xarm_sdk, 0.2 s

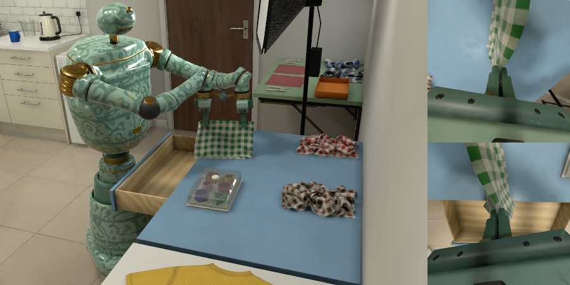R 442 131 936, 2 1 -100, 45 -89 0, 3. L 589 206 933, 6 2 -100, -44 90 0, 3. Base. Camera 1338 -1298 1638, -47 77 -43, 86 51 -2
right.set_servo_cartesian([442.0, 131.0, 935.7, 179.8, -1.2, 26.6])
right.set_gripper_position(24)
left.set_servo_cartesian([589.0, 206.1, 932.9, -179.8, 3.5, -154.1])
left.set_gripper_position(25)
base.move(0.0, 0.0, 0.0)

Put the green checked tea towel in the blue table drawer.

right.set_servo_cartesian([437.2, 121.8, 953.1, 179.8, -1.2, 30.6])
right.set_gripper_position(25)
left.set_servo_cartesian([578.8, 207.8, 949.3, -179.7, 2.8, -150.1])
left.set_gripper_position(0)
base.move(0.1, 0.0, 0.0)
